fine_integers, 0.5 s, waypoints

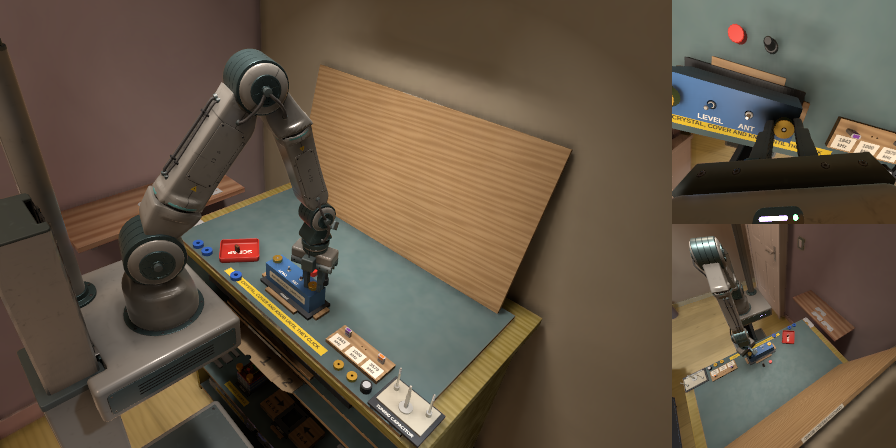R 416 -84 912, 0 0 -100, 40 -92 0, 26. Base. Camera -179 -739 1700, 59 58 -56, 73 -68 7
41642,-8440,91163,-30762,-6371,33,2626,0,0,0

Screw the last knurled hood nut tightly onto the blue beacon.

41708,-8384,91156,-29209,11401,-166,0,7,-1,4
